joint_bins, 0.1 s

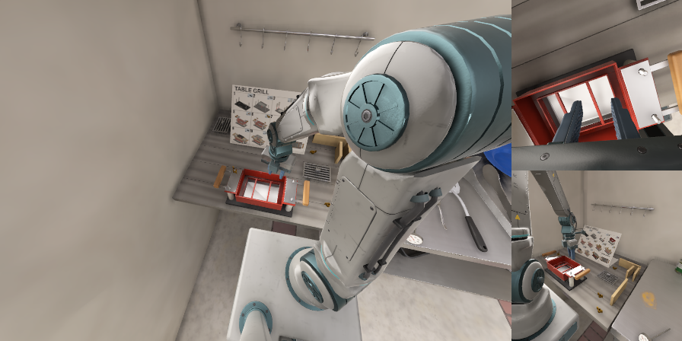R joints -40 9 -14 133 0 35 44, 377 156 161, 7 -1 -100, -29 -96 -1, 36. Torso joints 537. Base. Camera -6 164 717, 56 11 -82, 19 -98 0

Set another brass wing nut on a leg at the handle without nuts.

136 126 122 130 132 132 131 83 128 128 128 128
